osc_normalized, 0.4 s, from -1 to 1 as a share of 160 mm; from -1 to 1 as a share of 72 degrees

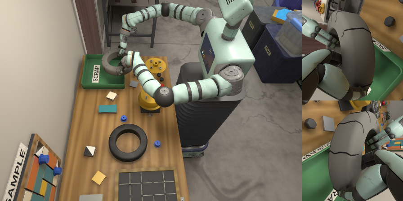R 561 -218 1005, 48 -7 -87, -5 99 -11, 32, tips 13 17 105, 20 62 105, 6 61 105. L 552 -49 1006, 47 13 -87, -6 99 12, 32, tips 12 -18 104, 20 -62 105, 5 -62 105. Base. Camera 507 762 1898, -12 -55 -83, -99 8 9

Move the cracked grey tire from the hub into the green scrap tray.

[-0.004, 0.000, -0.180, 0.000, 0.000, 0.000, 0.57, 0.000, 0.000, 0.000, 0.000, 0.000, 0.000, 0.000, 0.000, 0.000, -0.004, 0.001, -0.186, 0.000, 0.000, 0.000, 0.57, 0.000, 0.000, 0.000, 0.000, 0.000, 0.000, 0.000, 0.000, 0.000, 0.000, 0.000, 0.000]
